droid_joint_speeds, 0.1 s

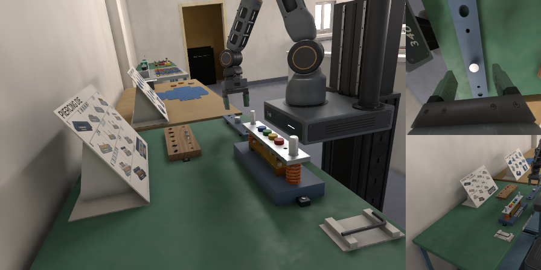R joints 37 12 142 15 33 39, 282 -137 100, 0 17 -98, 100 1 0, 72. Torso joints 569. Base. Camera 592 870 371, -14 -93 -34, -98 19 -11

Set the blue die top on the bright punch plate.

[0.04, 0.22, -0.01, 0.10, -0.21, -0.15, 0.24, 0.000, 0.000, 0.000, 0.00]
